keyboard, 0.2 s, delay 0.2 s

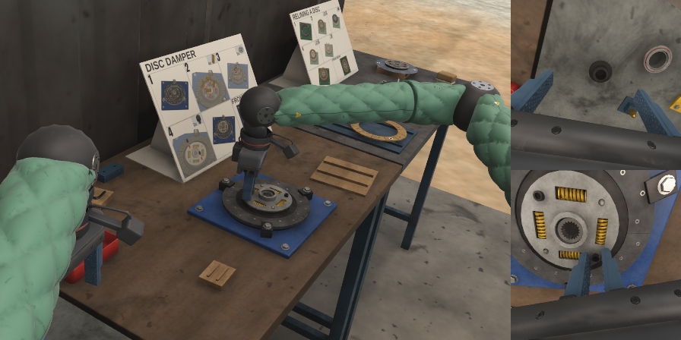R 65 653 1075, 0 100 1, -20 0 -98, 17. L -182 532 550, 0 100 0, -32 0 -95, 110. Camera 707, 6 48 87, 99 -12 0

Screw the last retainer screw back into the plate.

R> a1 x17
